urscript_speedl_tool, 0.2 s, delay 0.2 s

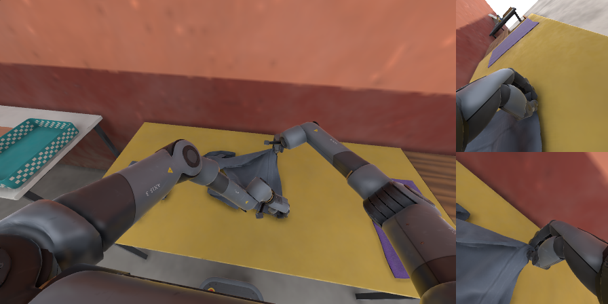R 239 630 560, 1 100 0, 14 0 99, 0, tips 18 46 120, 25 59 124, 6 57 124, -13 53 121. L 218 760 292, 0 100 0, -100 0 7, 3, tips 18 -42 120, 25 -59 122, 6 -62 123, -14 -62 121. Base. Head 9 49. Camera 963, 0 75 66, 100 0 0

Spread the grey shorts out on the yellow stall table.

speedl(in_tool([0.000, 0.000, 0.000, 0.00, 0.00, 0.00]), a=5) # right
rq_move(255) # right
set_thumb([0.000, 0.000, 0.000]) # right
set_index([0.000, 0.000, 0.000]) # right
set_middle([0.000, 0.000, 0.000]) # right
set_ring([0.000, 0.000, 0.000]) # right
speedl(in_tool([0.000, 0.000, 0.000, 0.00, 0.00, 0.00]), a=5) # left
rq_move(210) # left
set_thumb([-0.002, 0.023, 0.005]) # left
set_index([0.002, -0.008, 0.001]) # left
set_middle([0.000, -0.008, 0.003]) # left
set_ring([-0.001, -0.022, 0.000]) # left
set_base([0.000, 0.000, 0.00])
set_head([0.00, 0.00])
